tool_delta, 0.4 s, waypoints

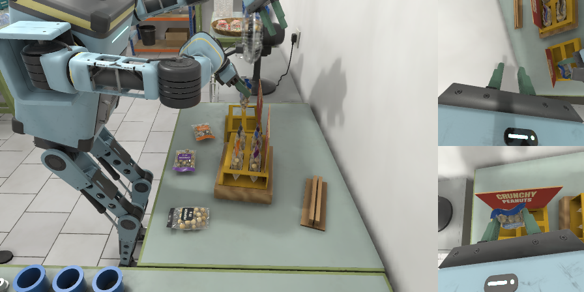R 92 448 922, 67 74 7, 11 -1 -99, 46. L 166 221 855, 43 80 -42, -63 60 50, 30. Base. Camera 605, 0 60 80, 100 1 0

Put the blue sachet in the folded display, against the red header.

R508472529486512514499 L499500500500501500500 B500500500
